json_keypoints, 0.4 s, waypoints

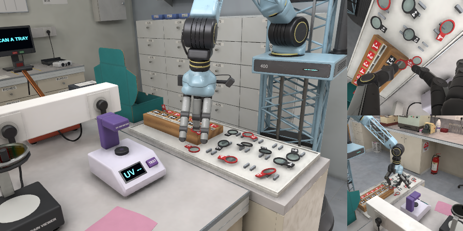R 759 -19 99, -8 -11 -99, 87 48 -13, 33, tips 0 -29 176, 30 124 157, 0 27 178, -30 124 157. Camera 1427 468 430, -70 -62 -35, -65 76 -5
{"arm": {"points": [769.0, -5.7, 218.0, 736.1, -32.1, 102.6, 782.1, -6.8, 95.8], "thumb": [0.0, -29.1, 176.1], "index": [30.3, 124.4, 157.0], "middle": [0.0, 27.1, 178.3], "ring": [-30.3, 124.3, 157.1]}}

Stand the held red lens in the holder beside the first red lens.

{"arm": {"points": [792.5, 32.5, 203.3, 743.8, -8.2, 98.9, 789.4, -10.3, 88.8], "thumb": [0.0, -26.8, 176.1], "index": [30.3, 125.5, 157.0], "middle": [0.0, 23.7, 178.3], "ring": [-30.3, 125.3, 157.0]}}
